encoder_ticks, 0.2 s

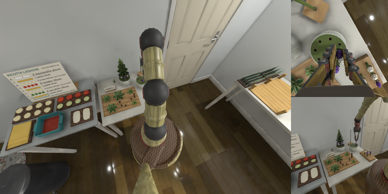R joints 53 29 25 79 0 47 15, 423 -514 175, 0 0 -100, -93 -37 0, 15. Torso joints 243. Base. Camera 13 128 960, 27 -43 -86, -84 -54 0
2649,2376,2334,2950,2053,2578,2223,15,243,0,0,2048

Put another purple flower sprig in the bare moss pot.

2648,2378,2336,2950,2053,2573,2224,14,243,0,0,2048
